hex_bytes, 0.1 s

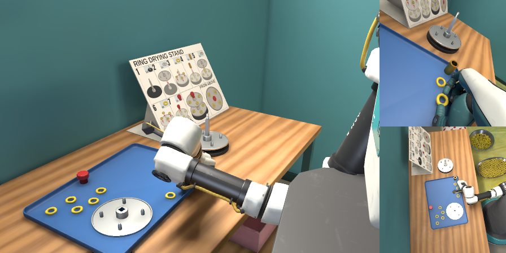R -7 491 763, -15 98 9, 52 0 86, 11, tips 18 28 106, 18 65 108, 6 44 70, -10 40 62, -21 40 56. Base. Camera 502, 0 39 92, 100 0 0

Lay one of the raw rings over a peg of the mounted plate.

8418D377B7F480082EEB28008008008008008008008017E9800800800800800800800800800
